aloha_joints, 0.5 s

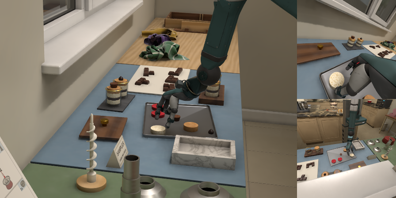R joints 39 51 117 -30 34, 498 -316 825, 34 15 -93, 41 -91 0, 40, tips 15 9 125, 15 84 125, 6 43 74. Torso joints 681. Camera 643 1232 1439, -6 -94 -33, -100 5 4
[0.684, 0.883, 2.048, -0.528, 0.593, 0.42, 0.015, 0.009, 0.125, 0.015, 0.084, 0.125, 0.006, 0.043, 0.074, 0.681]

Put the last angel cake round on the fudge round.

[0.654, 0.945, 1.994, -0.535, 0.595, 0.32, 0.015, 0.017, 0.125, 0.016, 0.075, 0.125, 0.006, 0.043, 0.074, 0.681]
